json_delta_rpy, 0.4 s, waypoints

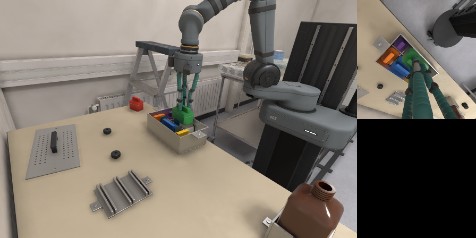R 398 -273 119, 1 0 -100, -100 3 -1, 22. Base. Camera 876 233 409, -60 -66 -45, -76 64 7

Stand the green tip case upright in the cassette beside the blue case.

{"arm": {"position": {"x": -0.1, "y": 0.1, "z": -11.0}, "grip": 0.00}, "base": {"forward": 0.1, "left": 0.0, "turn_left": 0.0}}
